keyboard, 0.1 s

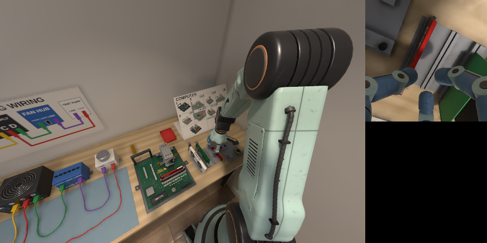R 190 613 404, -1 100 -1, -91 -1 -40, 23, tips 0 -20 146, 17 10 146, -17 10 146. Base. Camera 697, 0 70 71, 100 0 0

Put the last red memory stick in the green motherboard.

> d3 f1 w2 q1
